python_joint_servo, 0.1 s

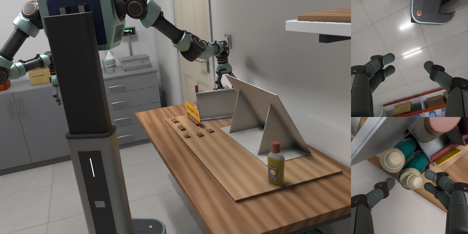R joints 19 40 60 31 -82 -84, 471 -596 164, 1 -13 -99, 41 90 -11, 50, tips 0 -34 146, 12 33 147, -12 33 147. L joints -36 38 139 30 -96 28, 233 299 216, 0 0 -100, -100 0 0, 49, tips 0 34 146, 12 -33 147, -12 -33 147. Torso joints 917. Base. Camera -1365 -617 667, 93 17 -34, 15 -98 -10
right.servo_j([0.334, 0.706, 1.041, 0.543, -1.440, -1.468])
right.gripper.move(0.050)
right.move_thumb(0.000, -0.034, 0.146)
right.move_index(0.012, 0.033, 0.147)
right.move_middle(-0.012, 0.033, 0.147)
left.servo_j([-0.634, 0.661, 2.435, 0.517, -1.668, 0.488])
left.gripper.move(0.049)
left.move_thumb(0.000, 0.034, 0.146)
left.move_index(0.012, -0.033, 0.147)
left.move_middle(-0.012, -0.033, 0.147)
torso.move(0.917)
base.move(0.000, 0.000, 0.000)

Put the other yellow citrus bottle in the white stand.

right.servo_j([0.314, 0.756, 1.144, 0.590, -1.521, -1.430])
right.move_middle(-0.012, 0.033, 0.146)
left.servo_j([-0.635, 0.662, 2.435, 0.517, -1.667, 0.488])
left.gripper.move(0.050)
